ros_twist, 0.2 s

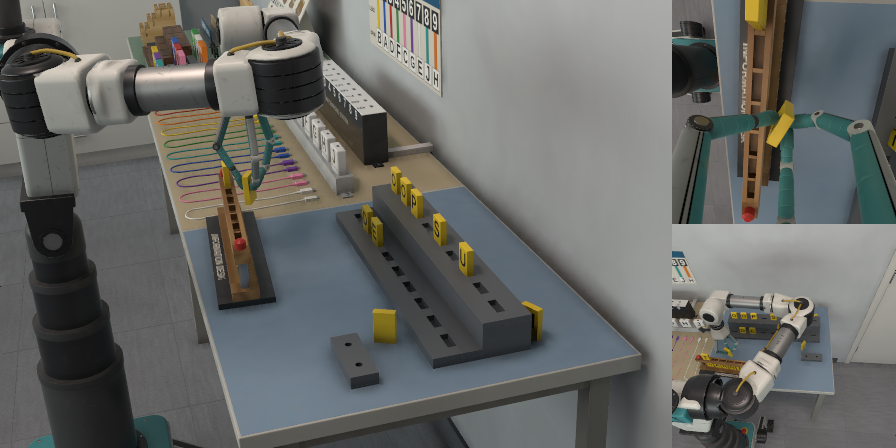R 366 -18 146, -3 2 -100, 88 -47 -3, 8, tips 0 -13 199, 6 7 197, -6 7 197. Base. Camera 141 -1666 813, 21 89 -42, 97 -25 -6

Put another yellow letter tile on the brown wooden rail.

twist: {linear: {x: -0.066, y: 0.152, z: 0.048}, angular: {x: -0.02, y: 0.02, z: 1.01}}
gripper: {position: 0.000}
thumb: {thumb_x: 0.000, thumb_y: 0.000, thumb_z: 0.000}
index: {index_x: 0.000, index_y: 0.000, index_z: 0.000}
middle: {middle_x: -0.006, middle_y: -0.005, middle_z: 0.003}
cmd_vel: {linear: {x: 0.000, y: 0.000}, angular: {z: 0.00}}
